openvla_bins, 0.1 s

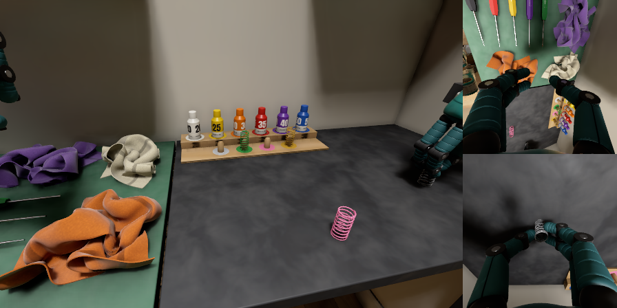R 366 20 362, -3 82 58, -97 11 -21, 12, tips 0 -15 145, 12 14 146, -12 14 146. L -239 -51 201, -6 66 74, -17 -74 65, 30, tips 0 24 145, 12 -24 146, -12 -23 146. Base. Head -14 29. Camera 234, 0 -88 -48

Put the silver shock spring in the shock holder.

128 126 127 128 128 128 0 128 128 128 128 129 128 128 129 128 128 128 128 128 128 128 60 128 128 128 128 128 128 128 128 128 128 128 128 128 128
